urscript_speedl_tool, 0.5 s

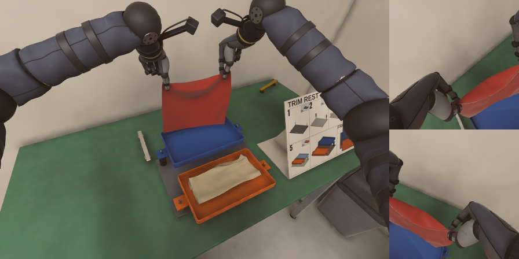R 91 281 545, -12 99 -4, -25 1 97, 0, tips 14 31 124, 18 45 124, 6 45 63, -10 43 56, -22 42 51. L -90 294 502, 12 99 2, 25 -1 -97, 2, tips 15 -26 124, 19 -40 122, 7 -45 63, -10 -43 56, -22 -42 51. Base. Head 3 45. Camera 616, 0 71 71, 100 0 0

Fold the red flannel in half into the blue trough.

speedl(in_tool([-0.008, 0.025, 0.000, 0.04, -0.01, -0.29]), a=5) # right
rq_move(255) # right
set_thumb([-0.001, -0.001, 0.000]) # right
set_index([-0.001, 0.001, -0.001]) # right
set_middle([0.000, 0.000, 0.000]) # right
set_ring([0.000, 0.000, 0.000]) # right
set_little([0.000, 0.000, 0.000]) # right
speedl(in_tool([0.010, 0.030, 0.017, 0.05, 0.00, -0.29]), a=5) # left
rq_move(255) # left
set_thumb([0.000, 0.000, 0.000]) # left
set_index([0.000, 0.000, 0.000]) # left
set_middle([0.000, 0.000, 0.000]) # left
set_ring([0.000, 0.000, 0.000]) # left
set_little([0.000, 0.000, 0.000]) # left
set_base([0.000, 0.000, 0.000])
set_head([0.00, 0.00])
